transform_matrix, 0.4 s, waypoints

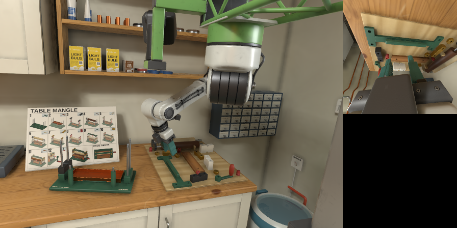R 660 68 1041, 19 -41 -89, 91 42 0, 41. Base. Camera -210 300 1423, 94 -25 -23, -24 -97 6
matrix: -0.373 0.907 0.193 0.660 0.809 0.420 -0.412 0.068 -0.455 0.003 -0.891 1.041; gripper: 0.041
base: 0.000 0.000 0.000

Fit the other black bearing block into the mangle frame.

matrix: -0.180 0.979 0.094 0.603 0.866 0.203 -0.458 -0.034 -0.467 -0.001 -0.884 0.967
